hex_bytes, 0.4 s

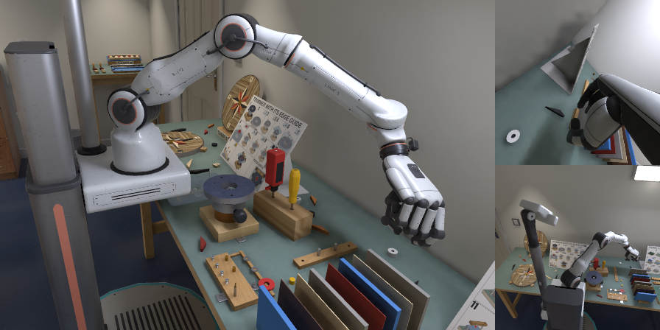R 388 488 689, -15 98 -15, 45 -7 -89, 15, tips 24 41 155, 24 93 157, 9 61 105, -14 57 94, -30 55 85. Base. Camera 1434, 2 41 91, 100 -4 0

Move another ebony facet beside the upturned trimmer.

8CB924B1A7F37C47F5E38800800800800800800800800800800800800800800800800800800
